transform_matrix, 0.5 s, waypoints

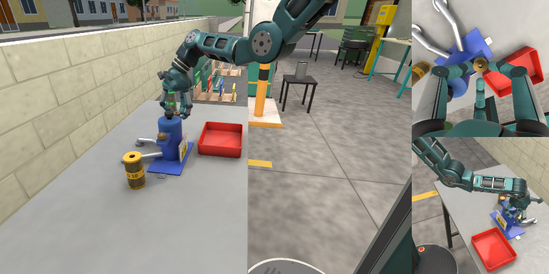R 584 29 143, 0 0 -100, -53 -85 0, 34, tips 0 -25 152, 22 13 153, -22 13 152. Base. Camera 25 518 461, 57 -65 -49, -75 -66 1
matrix: 0.848 -0.530 0.001 0.584 -0.530 -0.848 -0.004 0.029 0.003 0.003 -1.000 0.143; gripper: 0.034; thumb: 0.000 -0.025 0.152; index: 0.022 0.013 0.153; middle: -0.022 0.013 0.152
base: 0.000 0.000 0.000

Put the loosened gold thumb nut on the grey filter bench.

matrix: 0.809 -0.588 -0.002 0.597 -0.588 -0.809 0.005 0.028 -0.005 -0.003 -1.000 0.142; gripper: 0.028; thumb: 0.000 -0.021 0.153; index: 0.018 0.010 0.153; middle: -0.019 0.011 0.152
